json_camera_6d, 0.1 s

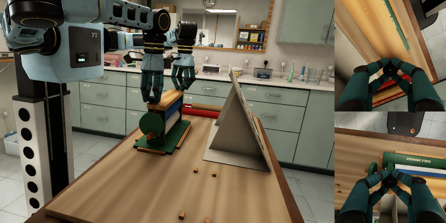R -48 -44 703, -6 96 28, 14 -27 95, 2, tips 19 -9 130, 19 9 130, -19 9 131, -19 -9 130. L 62 -104 935, -6 96 28, -69 -24 68, 3, tips 19 9 131, 19 -10 130, -19 -9 130, -19 9 131. Base. Camera 340, 6 -96 -28
{"right": {"position": [-0.048, -0.044, 0.703], "rotation": [-0.988, -0.097, 0.122, 0.144, -0.268, 0.953], "gripper": 0.002, "thumb": [0.019, -0.009, 0.130], "index": [0.019, 0.009, 0.130], "middle": [-0.019, 0.009, 0.131], "ring": [-0.019, -0.009, 0.130]}, "left": {"position": [0.062, -0.104, 0.935], "rotation": [-0.719, 0.150, -0.679, -0.693, -0.241, 0.680], "gripper": 0.003, "thumb": [0.019, 0.009, 0.131], "index": [0.019, -0.010, 0.130], "middle": [-0.019, -0.009, 0.130], "ring": [-0.019, 0.009, 0.131]}, "base": [0.000, 0.000, 0.000]}

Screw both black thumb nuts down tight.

{"right": {"position": [-0.048, -0.044, 0.703], "rotation": [-0.893, -0.177, 0.414, 0.446, -0.223, 0.867], "gripper": 0.000, "thumb": [0.019, -0.011, 0.130], "index": [0.019, 0.010, 0.129], "middle": [-0.019, 0.010, 0.130], "ring": [-0.019, -0.010, 0.129]}, "left": {"position": [0.062, -0.103, 0.935], "rotation": [-0.897, 0.067, -0.437, -0.437, -0.276, 0.856], "gripper": 0.004, "thumb": [0.018, 0.013, 0.130], "index": [0.019, -0.012, 0.130], "middle": [-0.019, -0.012, 0.130], "ring": [-0.019, 0.012, 0.130]}, "base": [0.000, 0.000, 0.000]}
